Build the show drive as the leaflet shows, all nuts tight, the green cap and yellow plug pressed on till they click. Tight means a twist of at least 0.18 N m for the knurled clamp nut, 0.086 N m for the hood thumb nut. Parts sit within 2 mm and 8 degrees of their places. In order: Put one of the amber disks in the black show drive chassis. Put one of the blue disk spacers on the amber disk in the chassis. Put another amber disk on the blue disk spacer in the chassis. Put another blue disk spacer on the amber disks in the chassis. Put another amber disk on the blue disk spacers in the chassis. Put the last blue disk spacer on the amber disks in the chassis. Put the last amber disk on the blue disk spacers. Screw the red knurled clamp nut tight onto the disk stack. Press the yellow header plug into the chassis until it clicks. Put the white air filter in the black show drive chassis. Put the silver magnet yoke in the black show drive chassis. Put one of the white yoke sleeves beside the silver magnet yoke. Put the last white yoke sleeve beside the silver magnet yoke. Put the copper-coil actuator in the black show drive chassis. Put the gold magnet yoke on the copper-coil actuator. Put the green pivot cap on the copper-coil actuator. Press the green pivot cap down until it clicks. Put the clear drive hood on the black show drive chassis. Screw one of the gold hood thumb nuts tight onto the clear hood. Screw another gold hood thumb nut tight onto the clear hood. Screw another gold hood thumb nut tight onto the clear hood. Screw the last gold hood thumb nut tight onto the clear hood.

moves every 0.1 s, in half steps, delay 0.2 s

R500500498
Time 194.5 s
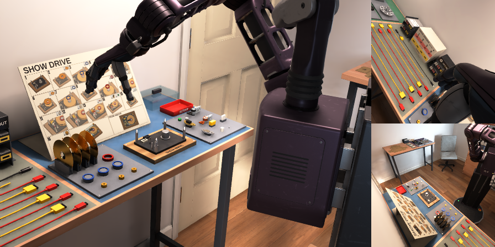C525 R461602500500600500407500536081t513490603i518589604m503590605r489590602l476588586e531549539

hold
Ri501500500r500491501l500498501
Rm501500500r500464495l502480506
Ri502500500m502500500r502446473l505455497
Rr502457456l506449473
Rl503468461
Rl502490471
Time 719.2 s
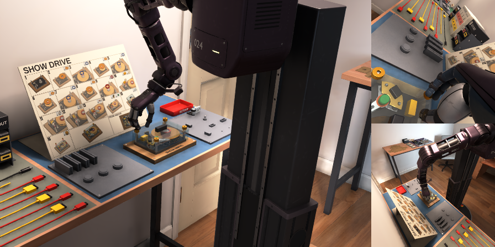C525 R473672610498600500411499455020t512522604i520553604m505556604r492534556l482533550e470570606

R506516484500562496500i501509503
R504516482500562496500i501511503
R504516482498564496500i502512503
R502516480498564496500i502514503m501499502
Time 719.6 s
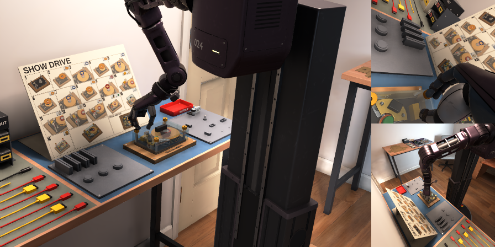C525 R473672608498600501400498502020t512522604i518551604m505559604r492534556l482533550e470570606

R500516480498562496500i503515503m501498503
R500516482496550496500i503515503e492514492
R500518486496528496500i503515502m500496502e496514494
Ri503514502
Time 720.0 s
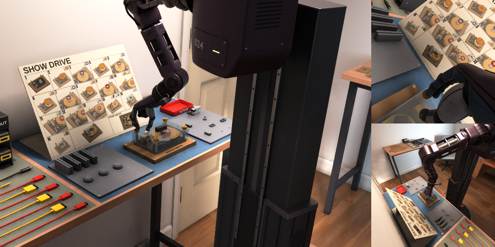C525 R473672607498600502407498538022t512522604i519554605m506560605r492534556l482533550e469570606

Rm500494501
hold
R502516490t500493500i502519500m500500501
R500504490t500491500i501523499m500504501
R500484490i501522498
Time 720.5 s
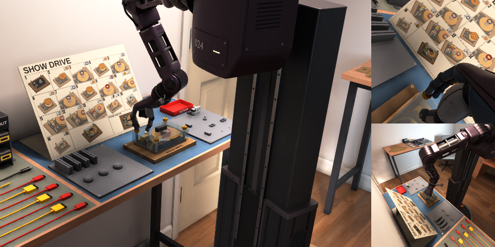C525 R473672606498600502410498544027t512521604i520559606m505561606r492534556l482533550e468570605

R498454490i499503499m501505501
R494428486i499490500m500503499
R476428466i499488500
R452440442i499492500
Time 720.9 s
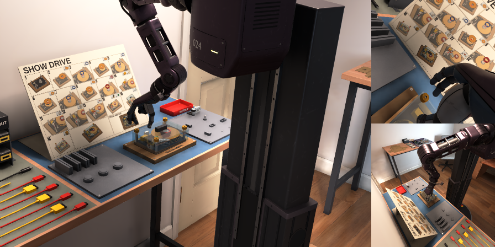C525 R473666605500600500410500544045t512513604i521577605m506565607r492534556l482533550e466566605

R436454428
R436466426
R448476438i500499500
R462482454
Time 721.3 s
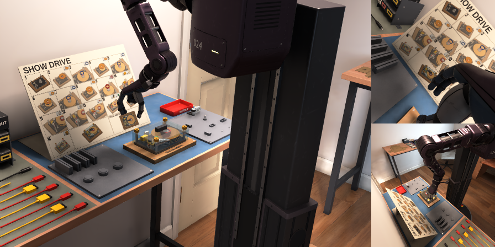C525 R463655594500600500410500544040t512513604i520566605m505566606r492534556l482533550e460554604

R480490476
hold
hold
R500500498
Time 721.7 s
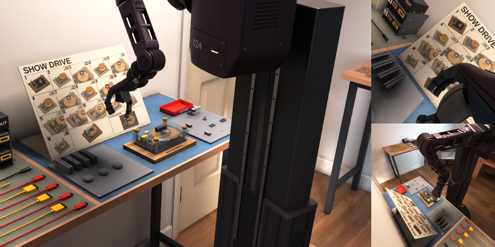C525 R457652587500600500410500544040t512513604i520566605m505566606r492534556l482533550e458551603

hold
hold
hold
R498502496
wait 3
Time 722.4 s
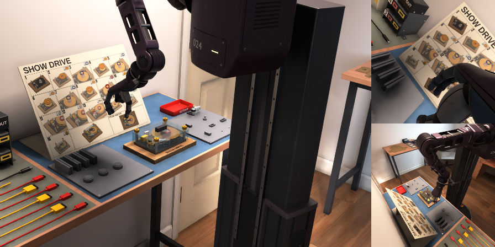C525 R456652587500600500410500544040t512513604i520566605m505566606r492534556l482533550e458551603

hold
hold
hold
hold
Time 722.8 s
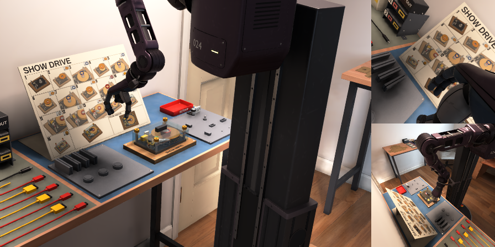C525 R456652587500600500410500544040t512513604i520566605m505566606r492534556l482533550e458551603

hold
hold
hold
hold
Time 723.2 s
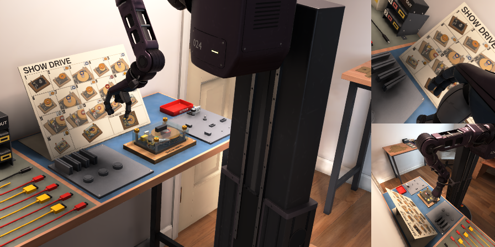C525 R456652587500600500410500544040t512513604i520566605m505566606r492534556l482533550e458551603

done
